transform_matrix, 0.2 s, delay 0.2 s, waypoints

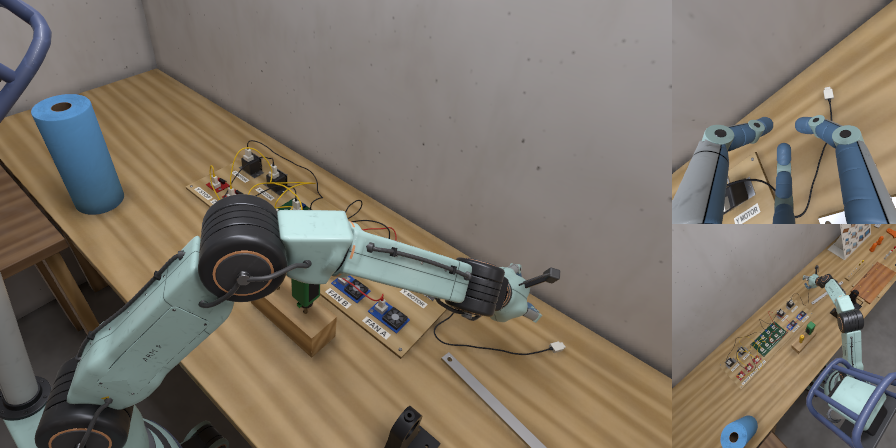R 624 -362 990, 73 -13 -67, -66 -40 -64, 30, tips 0 -23 146, 20 12 146, -20 12 146. Base. Camera -23 -457 1679, 55 48 -69, 69 -72 4
matrix: 0.183 -0.657 0.731 0.624 -0.908 -0.397 -0.130 -0.362 0.376 -0.640 -0.670 0.990; gripper: 0.030; thumb: 0.000 -0.023 0.146; index: 0.020 0.012 0.146; middle: -0.020 0.012 0.146
base: 0.000 0.000 0.000

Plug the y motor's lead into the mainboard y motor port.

matrix: -0.080 -0.653 0.753 0.638 -0.972 -0.117 -0.205 -0.405 0.222 -0.748 -0.626 0.960; middle: -0.021 0.012 0.147
base: -0.001 0.000 0.000
